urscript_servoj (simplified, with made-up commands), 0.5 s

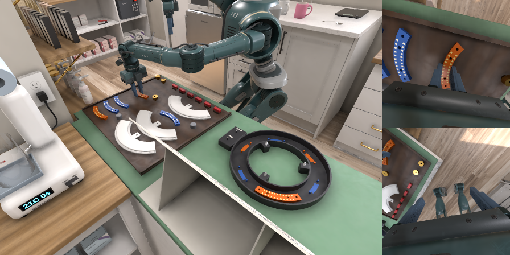R joints 120 18 -92 90 -62 97 -107, 416 -28 233, 0 0 -100, 0 -100 0, 110. L joints 88 31 -89 64 88 -89 -16, 588 218 23, 0 -1 -100, -77 -64 0, 20. Torso joints 302. Base. Camera 340 1124 559, 1 -76 -65, -100 4 -5
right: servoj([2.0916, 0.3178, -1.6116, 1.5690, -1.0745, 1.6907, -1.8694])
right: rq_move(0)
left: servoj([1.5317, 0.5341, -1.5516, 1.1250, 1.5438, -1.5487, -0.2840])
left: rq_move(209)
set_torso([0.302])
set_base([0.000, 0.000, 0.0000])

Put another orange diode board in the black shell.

right: servoj([2.0823, 0.3194, -1.6095, 1.5776, -1.0831, 1.6868, -1.8634])
left: servoj([1.5960, 0.6668, -1.5256, 1.2996, 1.5767, -1.6266, -0.3439])
left: rq_move(232)
set_torso([0.306])
set_base([0.000, 0.000, 0.0002])
